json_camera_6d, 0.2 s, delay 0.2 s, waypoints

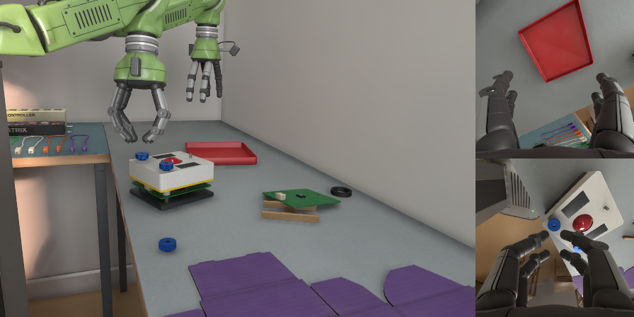R -184 -43 696, -4 100 5, 100 3 4, 17, tips 18 -16 147, 18 16 147, -18 16 146, -18 -16 147. L -90 -176 1030, -5 96 26, -24 24 -94, 126, tips 18 74 147, 18 -74 147, -18 -74 147, -18 74 147. Base. Camera 270, 4 -96 -26
{"right": {"position": [-0.184, -0.043, 0.696], "rotation": [-0.034, -0.050, 0.998, 0.999, 0.034, 0.035], "gripper": 0.017, "thumb": [0.018, -0.016, 0.147], "index": [0.018, 0.016, 0.147], "middle": [-0.018, 0.016, 0.146], "ring": [-0.018, -0.016, 0.147]}, "left": {"position": [-0.090, -0.176, 1.030], "rotation": [0.969, 0.106, -0.222, -0.241, 0.240, -0.940], "gripper": 0.126, "thumb": [0.018, 0.074, 0.147], "index": [0.018, -0.074, 0.147], "middle": [-0.018, -0.074, 0.147], "ring": [-0.018, 0.074, 0.147]}, "base": [0.000, 0.000, 0.000]}

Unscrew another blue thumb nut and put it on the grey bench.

{"right": {"position": [-0.184, -0.041, 0.697], "rotation": [-0.038, -0.050, 0.998, 0.999, 0.034, 0.039], "gripper": 0.017, "thumb": [0.018, -0.016, 0.147], "index": [0.018, 0.017, 0.147], "middle": [-0.018, 0.017, 0.147], "ring": [-0.018, -0.017, 0.147]}, "left": {"position": [-0.090, -0.177, 1.030], "rotation": [0.969, 0.105, -0.222, -0.241, 0.241, -0.940], "gripper": 0.126, "thumb": [0.018, 0.074, 0.147], "index": [0.018, -0.074, 0.147], "middle": [-0.018, -0.074, 0.147], "ring": [-0.018, 0.074, 0.147]}, "base": [0.000, 0.001, -0.001]}
